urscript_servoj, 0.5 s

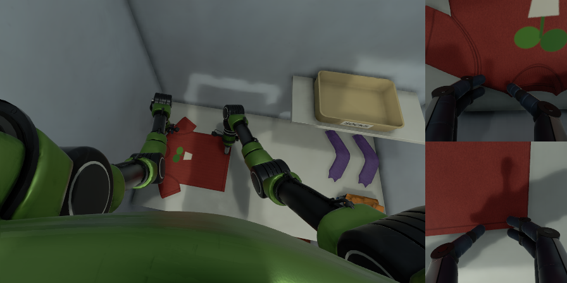R joints -27 23 52 17 -109 27, 470 5 47, 4 0 -100, 100 1 4, 35, tips 0 -27 145, 12 25 146, -12 25 146. L joints 12 14 65 -14 -115 -23, 468 330 47, 3 0 -100, -99 15 -3, 35, tips 0 26 146, 12 -26 146, -12 -26 146. Torso joints 765. Base. Camera 92 13 967, 39 7 -92, 19 -98 0
servoj([-0.4639, 0.4016, 0.9146, 0.2915, -1.9109, 0.4676]) # right
rq_move(184) # right
set_thumb([0.000, -0.027, 0.145]) # right
set_index([0.012, 0.025, 0.146]) # right
set_middle([-0.012, 0.025, 0.146]) # right
servoj([0.2146, 0.2503, 1.1369, -0.2501, -2.0048, -0.3962]) # left
rq_move(184) # left
set_thumb([0.000, 0.026, 0.146]) # left
set_index([0.012, -0.026, 0.146]) # left
set_middle([-0.012, -0.026, 0.146]) # left
set_torso([0.765])
set_base([0.000, 0.000, 0.0000])

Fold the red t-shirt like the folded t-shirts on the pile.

servoj([-0.4619, 0.4072, 0.8967, 0.2892, -1.8993, 0.4620]) # right
rq_move(185) # right
set_index([0.012, 0.026, 0.146]) # right
servoj([0.2173, 0.2571, 1.1188, -0.2341, -2.0000, -0.3692]) # left
set_base([0.000, 0.000, -0.0001])
